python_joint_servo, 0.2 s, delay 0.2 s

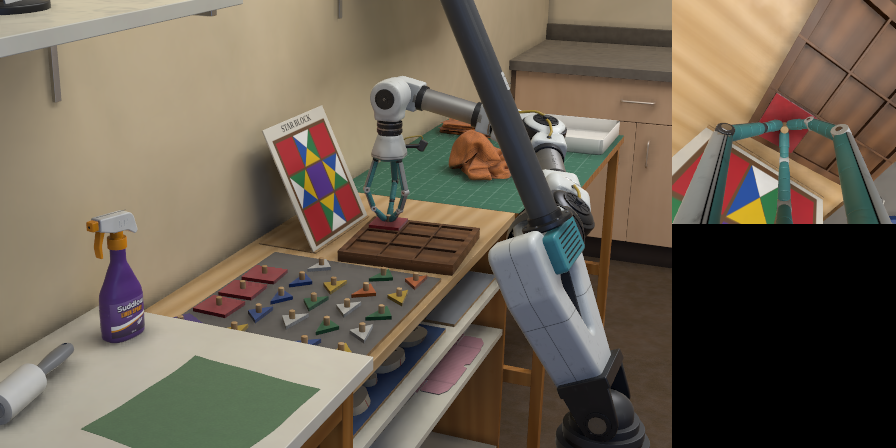R joints 151 72 -114 75 -83 102 85, 626 -522 807, 0 0 -100, -11 99 0, 7, tips 0 -9 199, 8 6 199, -8 5 199. Torso joints 71. Base. Camera -256 1702 1590, 40 -86 -32, -91 -42 0
arm.servo_j([2.629, 1.253, -1.989, 1.302, -1.446, 1.780, 1.478])
arm.gripper.move(0.007)
arm.move_thumb(0.000, -0.009, 0.199)
arm.move_index(0.008, 0.006, 0.199)
arm.move_middle(-0.008, 0.005, 0.199)
torso.move(0.071)
base.move(0.000, 0.000, 0.000)

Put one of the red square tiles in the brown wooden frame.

arm.servo_j([2.615, 1.257, -1.989, 1.306, -1.447, 1.766, 1.478])
arm.gripper.move(0.000)
arm.move_thumb(0.000, 0.003, 0.195)
arm.move_index(-0.007, -0.003, 0.192)
arm.move_middle(0.009, -0.004, 0.191)
